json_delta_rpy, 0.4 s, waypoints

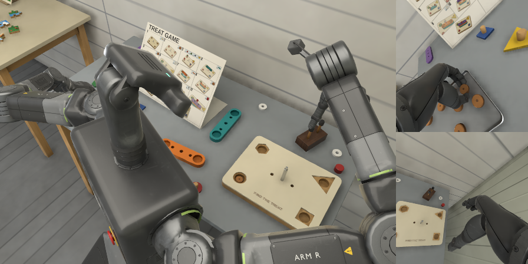R 453 -112 459, 0 0 -100, 100 0 0, 96, tips 15 -12 123, 21 106 124, 4 106 125, -13 107 122, -28 104 102. L 36 704 19, 1 0 -100, -98 -21 -1, 23, tips 15 -28 124, 24 -66 125, 6 -67 125, -10 -40 64, -22 -39 58. Base. Camera -97 -394 1010, 35 55 -76, 85 -53 1

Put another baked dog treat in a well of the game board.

{"right": {"position": {"x": -0.2, "y": 0.1, "z": 0.1}, "rotation": {"roll": 0.1, "pitch": 0.1, "yaw": 0.0}}, "left": {"position": {"x": 0.0, "y": -0.1, "z": 0.2}, "grip": 0.08, "thumb": {"thumb_x": -0.1, "thumb_y": -3.8, "thumb_z": -0.5}, "index": {"index_x": -0.1, "index_y": 1.4, "index_z": 0.1}, "middle": {"middle_x": 0.0, "middle_y": 3.0, "middle_z": 0.1}, "ring": {"ring_x": 0.1, "ring_y": -1.0, "ring_z": -2.4}, "little": {"little_x": 0.1, "little_y": -1.0, "little_z": -2.4}}, "base": {"forward": -0.2, "left": 0.1, "turn_left": 0.0}}
